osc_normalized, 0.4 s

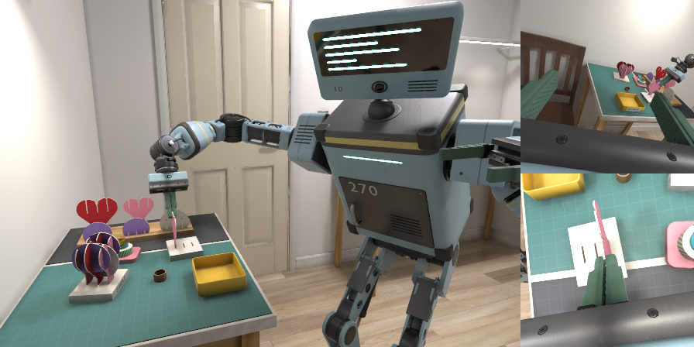R 570 -403 909, 20 50 -84, 93 -38 0, 1. L 410 286 1117, 74 -67 -7, -66 -74 10, 110. Base. Camera 992 419 1205, -67 -71 -20, -72 69 -1

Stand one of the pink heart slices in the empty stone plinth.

[0.001, 0.000, 0.000, -0.002, 0.013, 0.000, 0.67, 0.000, 0.000, 0.000, 0.000, 0.000, 0.000, -1.00, 0.000, 0.000, 0.000]
